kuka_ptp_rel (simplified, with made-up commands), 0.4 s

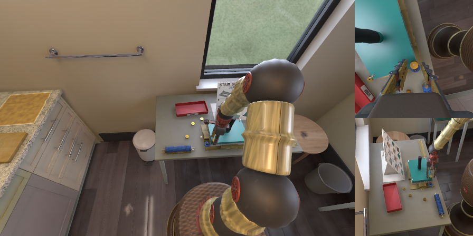R joints 25 7 42 105 0 26 91, 435 -189 105, 0 0 -100, -89 45 0, 42. Torso joints 267. Base. Camera 47 169 951, 58 -16 -80, -27 -96 0

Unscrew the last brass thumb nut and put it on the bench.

PTP_REL {A1 0.08, A2 0.56, A3 0.44, A4 -0.19, A5 0.04, A6 -0.84, A7 -0.12}
GRIP(12.9)
